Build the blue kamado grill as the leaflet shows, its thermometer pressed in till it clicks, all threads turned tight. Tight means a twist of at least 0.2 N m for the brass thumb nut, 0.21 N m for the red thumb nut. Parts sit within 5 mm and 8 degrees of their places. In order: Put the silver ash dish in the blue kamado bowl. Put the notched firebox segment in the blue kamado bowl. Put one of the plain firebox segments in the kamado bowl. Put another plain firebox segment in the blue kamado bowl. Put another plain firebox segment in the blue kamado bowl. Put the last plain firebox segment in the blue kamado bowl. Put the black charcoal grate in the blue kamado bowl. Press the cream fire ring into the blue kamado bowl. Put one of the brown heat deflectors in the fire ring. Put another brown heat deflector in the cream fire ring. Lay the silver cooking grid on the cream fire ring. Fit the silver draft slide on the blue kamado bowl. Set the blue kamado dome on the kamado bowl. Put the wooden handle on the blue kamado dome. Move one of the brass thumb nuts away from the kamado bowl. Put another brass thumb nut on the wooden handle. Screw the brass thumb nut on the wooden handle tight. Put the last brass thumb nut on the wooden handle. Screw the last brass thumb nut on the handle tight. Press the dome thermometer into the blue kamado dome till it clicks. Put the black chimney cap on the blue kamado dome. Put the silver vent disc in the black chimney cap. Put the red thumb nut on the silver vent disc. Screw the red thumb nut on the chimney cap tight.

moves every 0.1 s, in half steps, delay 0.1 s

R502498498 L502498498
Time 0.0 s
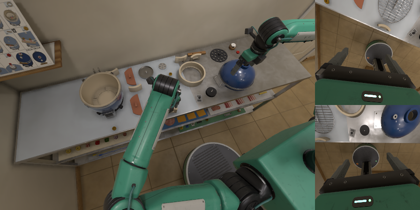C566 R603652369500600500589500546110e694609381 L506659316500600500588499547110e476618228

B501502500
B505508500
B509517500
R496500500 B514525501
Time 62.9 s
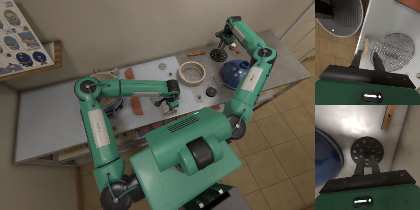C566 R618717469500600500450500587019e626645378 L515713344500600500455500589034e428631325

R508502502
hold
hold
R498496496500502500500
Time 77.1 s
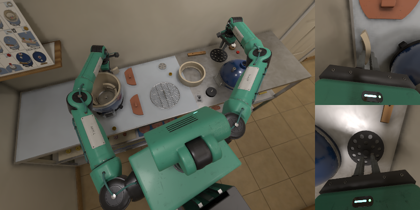C566 R622720472500600500452500588019e624647379 L412716419498599512511512401013e411647319

L554422479502554500500
L556416475500560500500
L556412471500562502500e500452490
L552412467500564502500e500450486
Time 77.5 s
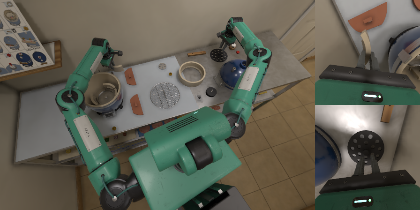C566 R623720472500600500452500588019e624647379 L423701415502599512472512405013e408637316

L543416461500564502500
L531420456500564500500
L519424450500564500500
L501430444498564502500
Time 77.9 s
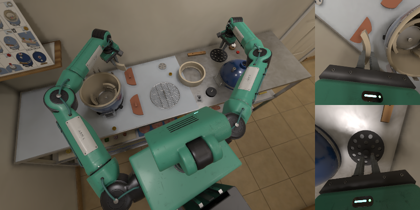C566 R623720472500600500452500588019e624647379 L433683408505599510431511429013e405626311

L481436442498562502500
L461444441498562502500
L443456443496562502500
L431472447496564504500
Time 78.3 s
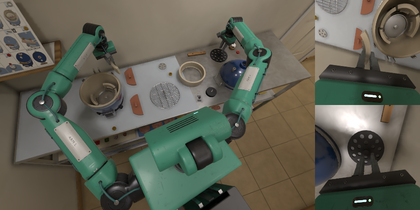C566 R623720472500600500452500588019e624647379 L431671398507600507408509462013e398621303

L425492455496564506500
L426516465498562506500
L432538471500562506500
L440554475500564506500
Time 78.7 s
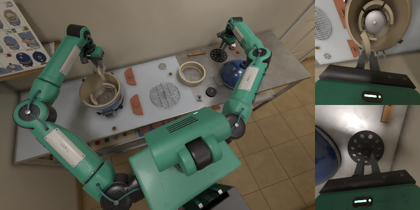C566 R623720472500600500452500588019e624647379 L415668387504600501401504514013e390622295

L448560477500564504500
L456566477500564502500e476536482
L466560476500558502500e480530484
L476542482500542502500e488524492
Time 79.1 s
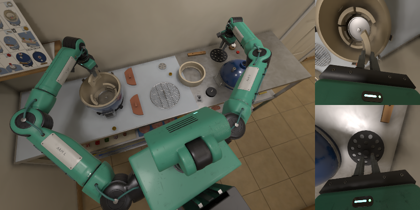C566 R623720472500600500452500588019e624647379 L403681383501600500419501558013e383630290

L486524488500524500500e494516498
L494510494500510500500
L498500496
hold
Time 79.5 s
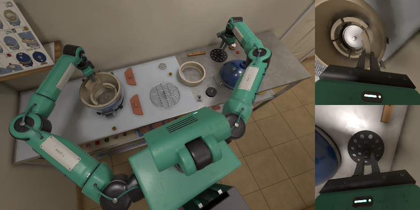C566 R623720472500600500452500588019e624647379 L400688381500600500433500574013e381633288

hold
L496510500
L492524504502500502500
L488540508504498502500
L488548508
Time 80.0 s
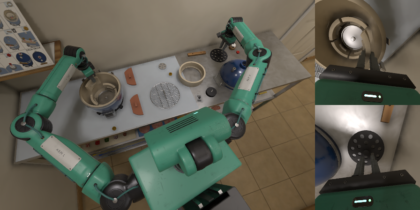C566 R623720472500600500452500588019e624647379 L399691381500600501433499574013e381634288

L492558504
L498560500502500500500
L500558498
L500552496
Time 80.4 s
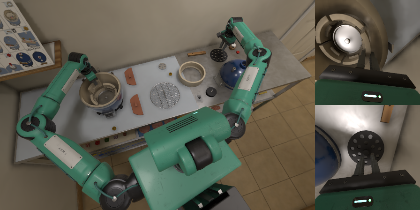C566 R623720472500600500452500588019e624647379 L397703383500600502432498574013e380640289

L502540494
L504526494
L502510494
hold
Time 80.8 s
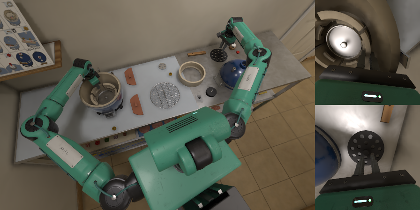C566 R623720472500600500452500588019e624647379 L398713383500600503432498574013e380645289

L500498496
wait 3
L500496498
L500498500
hold
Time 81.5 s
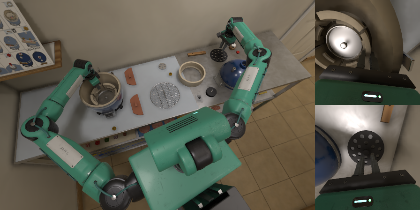C566 R623720472500600500452500588019e624647379 L398713383499600503432498573013e380645289

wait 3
L500502496
L500504496
L500498498
hold
hold
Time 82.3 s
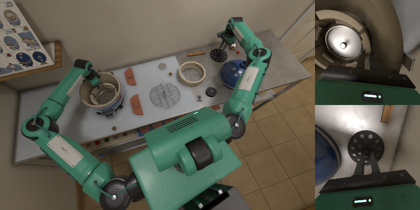C566 R623720472500600500452500588019e624647379 L398713383499600502432498574013e380645290

hold
L500496496
hold
R500496496500500500523
hold
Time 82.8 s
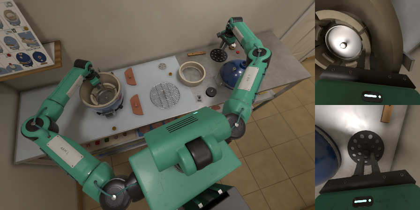C566 R623720472500600500452500588019e624647379 L398713383499600503432498574013e380645290

hold
hold
R498498496
R498512494
R498532490
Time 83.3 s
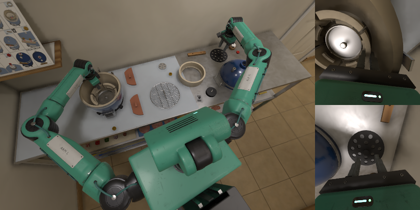C566 R623720472500600500452500588042e624647379 L398713383499600503432498574013e380645290

R500548488
R500554490
R500542494
R500524496
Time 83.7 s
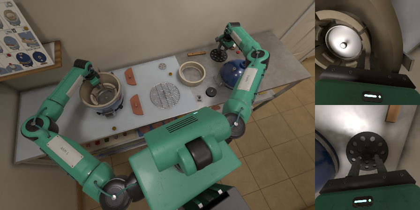C566 R623728470500600500452500588042e624651379 L398713383499600503432498574013e380645290

R498508496
R498500496
hold
hold
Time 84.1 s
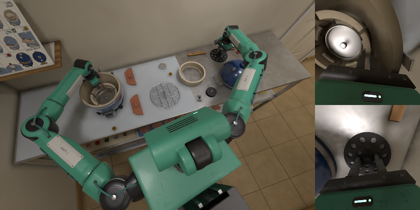C566 R623734470500600500452500588042e624653380 L398713383499600503432498574013e380645290

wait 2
R498496496
R496496494
R496494494
R498494494
hold
